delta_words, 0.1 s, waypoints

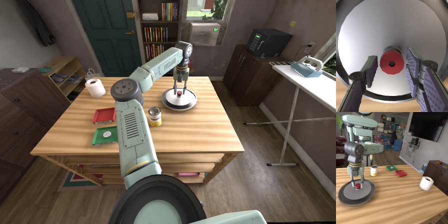R 76 444 607, 0 100 0, -98 0 19, 41. Base. Camera 520, 0 73 69, 100 0 0

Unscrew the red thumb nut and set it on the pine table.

R right 0 cw 19 close 13 B500500500
